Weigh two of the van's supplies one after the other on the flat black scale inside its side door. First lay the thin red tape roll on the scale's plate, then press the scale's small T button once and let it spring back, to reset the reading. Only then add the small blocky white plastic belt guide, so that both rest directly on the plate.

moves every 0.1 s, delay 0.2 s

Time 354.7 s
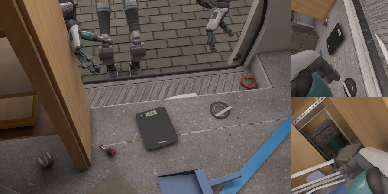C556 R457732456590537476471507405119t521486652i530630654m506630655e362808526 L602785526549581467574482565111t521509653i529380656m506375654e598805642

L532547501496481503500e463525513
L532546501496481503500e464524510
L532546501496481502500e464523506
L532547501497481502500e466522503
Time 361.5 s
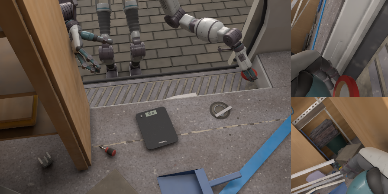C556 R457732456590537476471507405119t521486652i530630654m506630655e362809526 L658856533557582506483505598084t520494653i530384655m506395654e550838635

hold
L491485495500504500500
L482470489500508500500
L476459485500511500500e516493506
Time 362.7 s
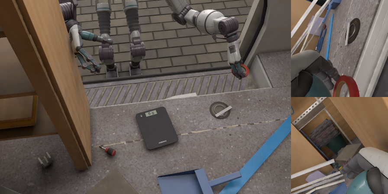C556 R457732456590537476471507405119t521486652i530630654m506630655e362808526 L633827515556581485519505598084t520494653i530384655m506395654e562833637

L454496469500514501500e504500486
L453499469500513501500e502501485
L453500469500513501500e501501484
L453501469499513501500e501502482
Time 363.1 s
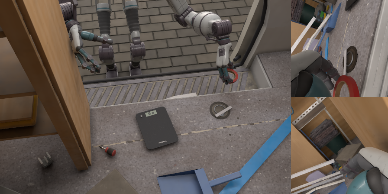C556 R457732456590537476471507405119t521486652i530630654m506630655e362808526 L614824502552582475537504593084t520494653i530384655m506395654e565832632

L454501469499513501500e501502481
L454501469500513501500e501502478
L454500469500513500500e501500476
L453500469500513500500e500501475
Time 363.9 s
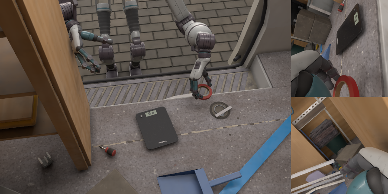C556 R457732456590537476471507405119t521486652i530630654m506630655e362809526 L576824476540582459567505574084t520494653i530384655m506395654e566833614

L454500469500513501500e495498468
L454501469499514500500e493498467
L454500468499514500500e492498466
L454500469500513501500e491497465
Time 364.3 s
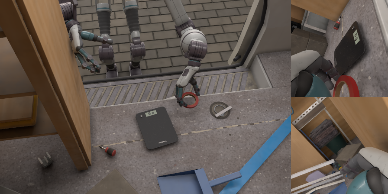C556 R457732456590537476471507405119t521486652i530630654m506630655e362808526 L557824463532582453579504561084t520494653i530384655m506395654e564833601

L455499469500512501500e490496464
L457499470499512501500e489496466
L460500473499511501500e488496468
L466500477500510501500e489495473
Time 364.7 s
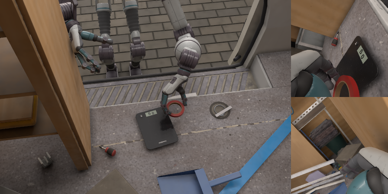C556 R457732456590537476471507405119t521486652i530630654m506630655e362808526 L538825449523582448589504546084t520494653i530384655m506395654e561832586

L473500482500508500500e491495478
L485500489
L494500497
hold
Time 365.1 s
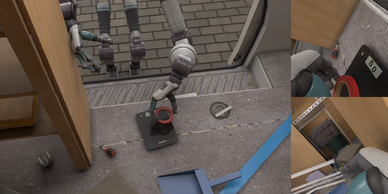C556 R457732456590537476471507405119t521486652i530630654m506630655e362808526 L525825440516582445594504534084t520494653i530384655m506395654e557830575

hold
L500508488
L500515476
L500520470
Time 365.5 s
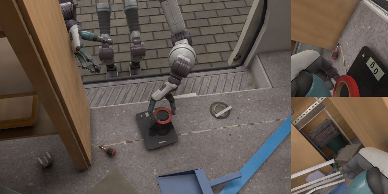C556 R457732456590537476471507405119t521486652i530630654m506630655e362808526 L524825440516582445594505534084t520494653i530384655m506395654e556830574

L500519474500501500500
L500518480
L500518486e492501495
L501517491
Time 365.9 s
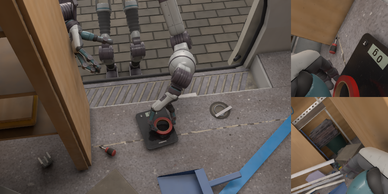C556 R458732456590537476471507405119t521486652i530630654m506630655e362808526 L525833429515582445594505534084t520494653i530384655m506395654e554828568

L501514494
L502508497
L500503499
Lt504486500i499514501
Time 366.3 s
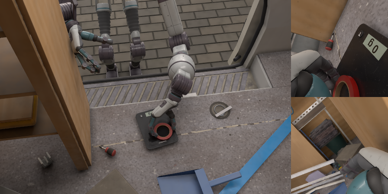C556 R457732456590537476471507405119t521486652i530630654m506630655e362808526 L525839425515582445594505534084t519494653i530384655m506395654e552828566

hold
Lt503489501i499510501
Lt501496500i500503500
L500501500t500501500i500499500
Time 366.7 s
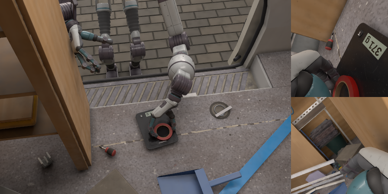C556 R457732456590537476471507405119t521486652i530630654m506630655e362808526 L525839425516582445594505534084t519494653i530384655m506395654e552828566

Lm500499500
Lt500501500i500499500m500498500
Lt500501500
Lt500503500i500497500m500496500
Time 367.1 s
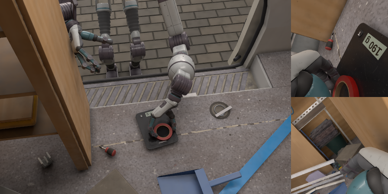C556 R457732456590537476471507405119t521486652i530630654m506630655e362809526 L525839425516582445594505534087t519496653i530382654m506394654e552828566

Lt501508500i500496501m500489500
Lt502511500i500491500m500484500
Lt502508500i500494500
L500499500m500494500
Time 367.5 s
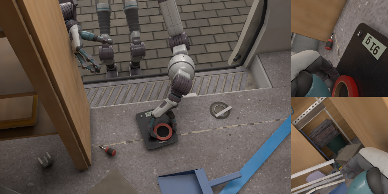C556 R457732456590537476471507405119t521486652i530630654m506630655e362808526 L525839425515582445594505534099t519501653i530378655m506386654e552828566

Lt501500500i500501500
Li500502500
L499491503500500498500i500502500
L497476507502500496500i500502500
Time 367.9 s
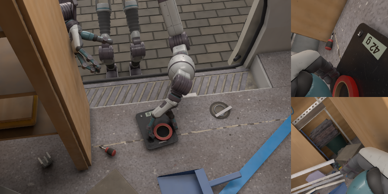C556 R457732456590537476471507405119t521486652i530630654m506630655e362808526 L525839425515582445594505534111t521507653i530374655m506377654e552828566

L492467517504500493500i500502500
L485469530505499491500e504498499
L479480541505500490500e501504508
L476488546505500490500e500506513
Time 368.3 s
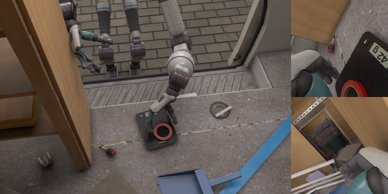C556 R457732456590537476471507405119t521486652i530630654m506630655e362808526 L523830430521582448594497534109t521507653i530377655m506377654e554826564

L476494546505500491500e500506514
L477495544505499492500e498506512
L481497538504500493500e498505509
L484498531504500494500
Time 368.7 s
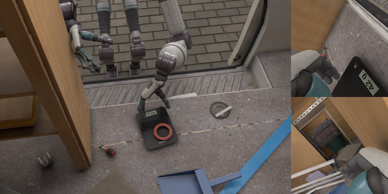C556 R457732456590537476471507405119t521486652i530630654m506630655e362808526 L514825448533582452593483533109t521506653i530377655m506377654e554828569

L489499521503500496500
L495499510
hold
L500501500
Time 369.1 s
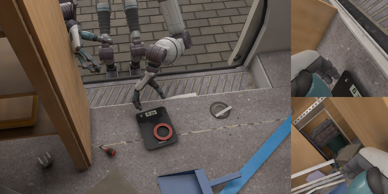C556 R457732456590537476471507405119t521486652i530630654m506630655e362808526 L508823459539581455591474533109t521506653i530377655m506377654e553830572

hold
hold
L502507492
L505514484
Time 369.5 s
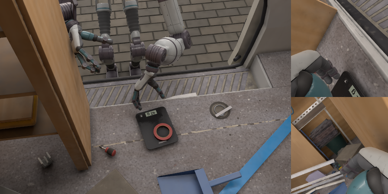C556 R457732456590537476471507405119t521486652i530630654m506630655e362808526 L508824460539581456591474533109t521506653i530377655m506377654e553830572

L505517483
L504515489
L502513494
L501513497
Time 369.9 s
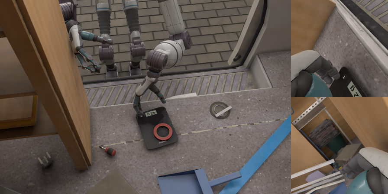C556 R457732456590537476471507405119t521486652i530630654m506630655e362808526 L510829454539581456591474533109t521506653i530377655m506377654e553830571

L500513499
L500512500
L500508500
hold
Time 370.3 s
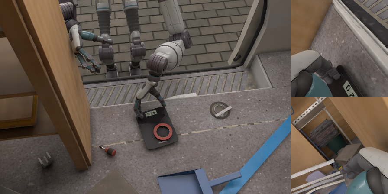C556 R457732456590537476471507405119t521486652i530630654m506630655e362808526 L510834453539581456591474533109t521506653i530377655m506377654e553830573

hold
Li502499500
R501503501500499501500t500501501i500499501m500498500 L501500500
R505513510501496503500t500505501i500495501m500495500 L502485503500498500500i502498500e497500497
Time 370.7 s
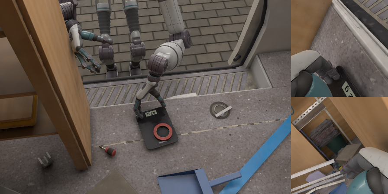C556 R457732456590537476471507405119t521486652i530630654m506630655e362808526 L510835453538581455591476533108t521506653i529378655m506377654e553831574

R510526520501492506500t500508501i500492501m500492500 L506468507499495501500
R512535528502488507500t500511501i500491500m500490500 L518459512497494503500i501500500
R512540532502486508500t500512501i500495499m500489500 L534462516497493504500i500501500
R509543533503485508500i500497498m500490500 L547472517497494504500i499501500e523497517
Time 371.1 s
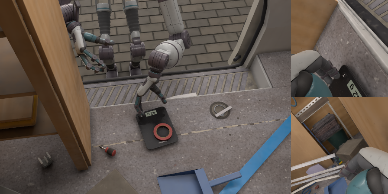C556 R460739462589542483478507403109t521492653i530619657m506624654e360810529 L512827455538581456590477537110t521507653i531376655m506377654e553831573

R505544533504485508500i500496499m500495500 L552478516497494504500e523497521
R499545532504486507500t500501498i500498499m500497500 L554482517498494504500e524497524
R495544531504486506500t500499499i500497500 L554481517497493504500e524495523
R488545530505487506500t500498500i501500500 L554482517497493503500e523495523
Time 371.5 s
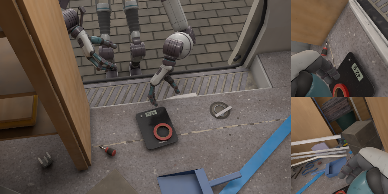C556 R463757476586552502497510401090t522503654i530614655m506613654e352814540 L530815462537582455588485545109t521507653i530377655m506377654e561829579

R482543529506488506500t500504500i500496500m500497500 L554482516497494503500e522494522
R474541526505490506500t500501500i500499500m500499500 L554481516498494503500e520493521
R468538523505493506500t500502500i500499500m500499500 L553482517498494503500e518493520
R461534520504495506500i500501500m500501500 L550483516498494503500e517493518
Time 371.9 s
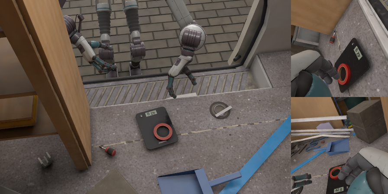C556 R457776489579558520513517402087t522504654i530611655m506611654e340815556 L552807469536582455585492553109t521507653i530377655m506377654e571828589

R456532517503497506500 L545485514498494503500e514495516
R452528512502500507500 L538487511498495502500e511495512
R450525508501503507500 L530490509499496502500e508496509
R448522503498506507500 L517495505
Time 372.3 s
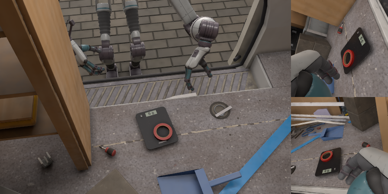C556 R440790497573562527517522404087t522504654i530611655m506611654e325810575 L572800476535582455580499559109t521507653i530377655m506377654e577825597

R448521498496508507500e486490550 L506498502
R452521488494511507500
R457522478492514507500 L500500500
R466522466491516507500
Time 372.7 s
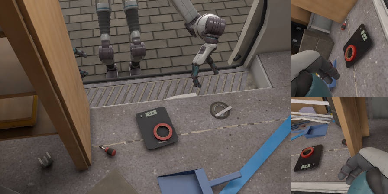C556 R419799497569570519506520402087t522504654i530611655m506611654e315803596 L578798478535582455579500561109t521507653i530377655m506377654e579824599

R474522458491516507500
R481521451493515506500 L500500499
R484520449494515505500
R485517447495515504500
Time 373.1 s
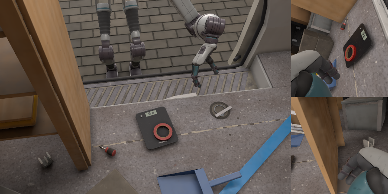C556 R405808483564576496485508401087t522504654i530611655m506612654e318807604 L578798478535582455579500561109t521507653i530377655m506377654e580824599

R485516447496515503500
R483514446497514503500 L500500500
R483514447498514502500
R482513447498514502500
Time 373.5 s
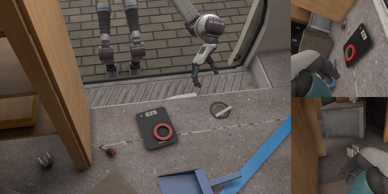C556 R399816461558579481466502406087t522504654i530611655m506612654e326815595 L578798478535582455579500561109t521507653i530377655m506377654e580824599

R481512447498514501500
R480511447499514501500
R480511447499514501500
R478511447499514500500
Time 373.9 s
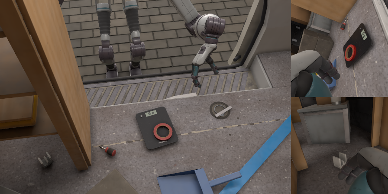C556 R391821440552580470450500413087t522504654i530611655m506612654e335821582 L578798478535582455579500561109t521507653i530377655m506377654e580824599

R478510448499514500500
R479508451499513500500
R481507455499512500500
R484505462499510499500e517499472
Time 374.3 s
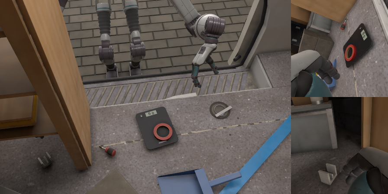C556 R381826419546580461435500424087t522504654i530611655m506612654e345824568 L578798478535582455579500561109t521507653i530377655m506377654e580824599

R487504470499509499500e513498477
R493501482
hold
R502498498
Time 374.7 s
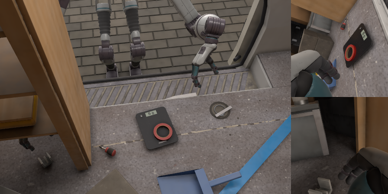C556 R374829405542579455426501433087t522504654i530611655m506612654e352823557 L578798478535582455579500561109t521507653i530377655m506377654e580824599

hold
hold
hold
R505502486500502500500t500502500i500497500m500496500
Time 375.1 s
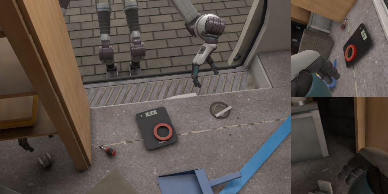C556 R375828404541579454426500433087t522504654i530611655m506612654e353823555 L578798478535582455579500561109t521507653i530377655m506377654e580824599

R509504473500503500500t500504500i500495500m500495500
R512506467500503500500
R509508471500503500500t500504500
R508511478t500504500i500497500m500498500
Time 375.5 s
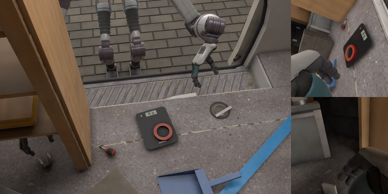C556 R377829397540579454424500435081t522507654i530608655m506608654e356823551 L578798478535582455579500561109t521507653i530377655m506377654e580824599

R507514484t500499500i500499500m500499500
R505517490499501501500t500501500i500499500
R504516493t499500500i500501500m500501500
R503510497
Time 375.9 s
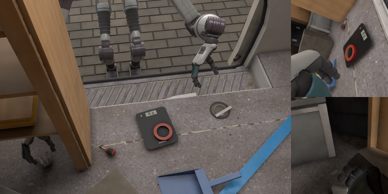C556 R380834388539579453423501436076t522509654i530605655m506606654e363822543 L578798478535582455579500561109t521507653i530377655m506377654e580824599

R501503499
hold
hold
Rt500501500i500498500m500498500
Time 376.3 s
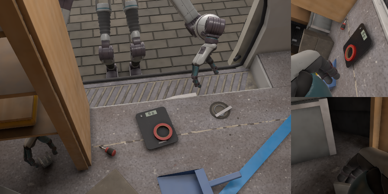C556 R381838387539579452422500437077t521509654i530606655m506607654e366823543 L578798478535582455579500561109t521507653i530377655m506377654e580824599

Rt500504500i500495500m500495500
Rt500508500i500492500m500491500
Rt500510500i500490500m500490500
Rt500510500i500489500m500489500
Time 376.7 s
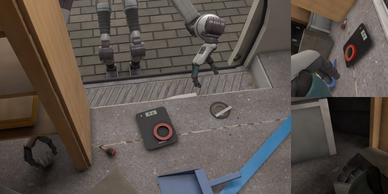C556 R381838387539579452422500437071t521511654i530603655m506603655e366823543 L578798478535582455579500561109t521507653i530377655m506377654e580824599

Rt500510500i500489500m500489500
Rt500509500i500495500m500495500
Rt500499500i500499500m500500499
Rt501504499i500497499m500499499
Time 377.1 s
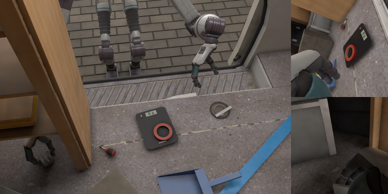C556 R381838387539579452422500437049t521522654i530591655m506591655e366823543 L578798478535582455579500561109t521507653i530377655m506377654e580824599

Rt501509498i500493499m500496499
Rt501514497i500491498m500495499
Rt501513498
Rt501514498i500489498m500494499
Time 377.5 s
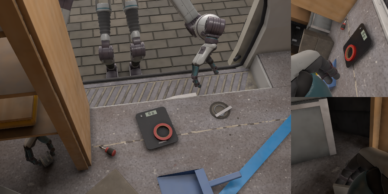C556 R381838387539579452422500437048t521522653i530590655m506591654e366823543 L578798478535582455579500561109t521507653i530377655m506377654e580824599

hold
hold
R499487507t501515498e493498502
R498475515e488498506
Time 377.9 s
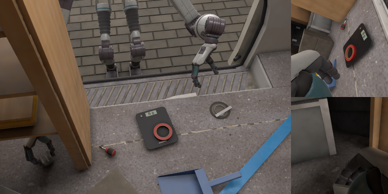C556 R381838387539579452422500437047t521522653i530589654m506590654e366823543 L578798478535582455579500561109t521507653i530377655m506377654e580824599

R496474525e485502515
R497484531e487506521
R497494523
hold
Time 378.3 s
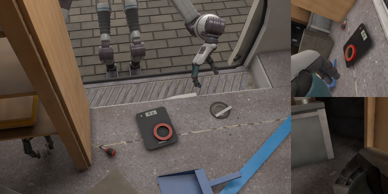C556 R380830394538579452422499437047t521522653i530589654m506590654e362823546 L578798478535582455579500561109t521507653i530377655m506377654e580824599

hold
hold
R501500519500501501500
R502499539499503502500
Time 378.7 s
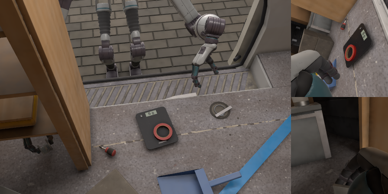C556 R379829398538579452422499437047t521522653i530589654m506590654e360824550 L578798478535582455579500561109t521507653i530377655m506377654e580824599

R503500554498504503500e493516547
R505498558498504504500e494515550
R507500560498504504500e496514552
R510500560498504504500e500514552
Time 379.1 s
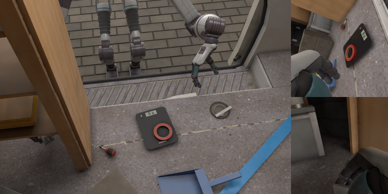C556 R380828414534579449420496440047t521522653i530589654m506590654e358828561 L578798478535582455579500561109t521507653i530377655m506377654e580824599

R512499559498503504500e502512551
R515499558498503504500e505510549
R519499557498503504500e509509548
R522500556499504504500e513508546
